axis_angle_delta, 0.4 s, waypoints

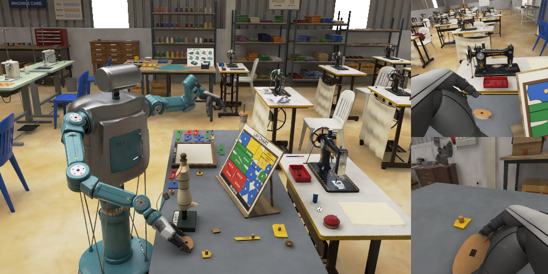R 734 -224 15, 45 56 -70, 79 -62 1, 55, tips 15 -2 124, 15 94 127, 6 44 65. L 391 430 324, 50 -24 -83, -43 -90 0, 59, tips 16 4 124, 15 -98 125, 7 -44 74. Base. Camera 1519 -1105 854, -58 74 -33, 78 62 1

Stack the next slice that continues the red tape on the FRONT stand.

right position: 0.0 0.0 0.8; rotation: 0.53 0.83 0.21 0.1; gripper: 4.0; thumb: 0.0 1.1 0.1; index: 0.0 -0.5 0.1; middle: 0.0 0.1 -0.2
left position: 0.0 0.0 0.0; rotation: -0.03 0.37 0.93 0.6; gripper: 5.9; index: 0.0 0.0 0.0; middle: 0.0 0.0 0.0
base: 0.0 0.0 0.0
